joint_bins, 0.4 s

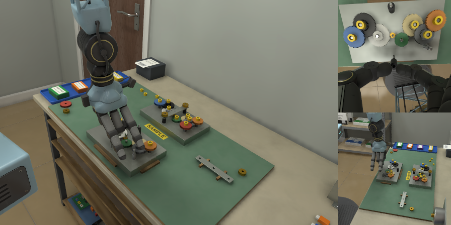R joints -13 32 -6 140 34 2 80, 491 51 108, 11 -2 -99, -27 -96 -1, 6, tips 0 -17 158, 30 122 159, 0 12 160, -30 120 161. Torso joints 555. Camera 47 -420 596, 72 44 -54, 57 -82 10

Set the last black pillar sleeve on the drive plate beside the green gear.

133 132 133 127 128 123 127 0 128 128 128 128 128 128 128 128 128 128 128 128 128
